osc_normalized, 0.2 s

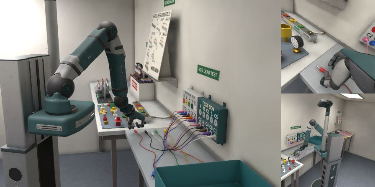R 289 407 23, -17 24 -96, 81 59 0, 11, tips 18 29 106, 17 65 108, 6 43 74. Base. Camera 652 -1091 575, -21 95 -22, 98 22 0

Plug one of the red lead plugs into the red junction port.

[0.007, -0.004, -0.071, -0.012, 0.000, 0.016, 0.78, 0.000, 0.000, 0.000, 0.000, 0.000, 0.000, 0.000, 0.000, 0.000, 0.000, 0.000, 0.000]
